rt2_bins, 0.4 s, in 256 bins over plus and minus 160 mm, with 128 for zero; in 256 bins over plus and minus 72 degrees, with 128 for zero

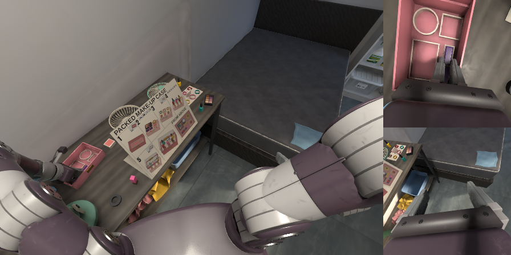R 211 -425 262, 71 -27 -65, -35 -94 0, 94. L 450 425 33, 34 -21 -92, -56 -83 -1, 17. Base. Head -12 51. Camera 15 -16 790, 61 -13 -78, -22 -98 0

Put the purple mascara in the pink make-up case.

0 128 128 128 128 128 128 0 129 128 129 128 128 128 169 128 128 128 128 128
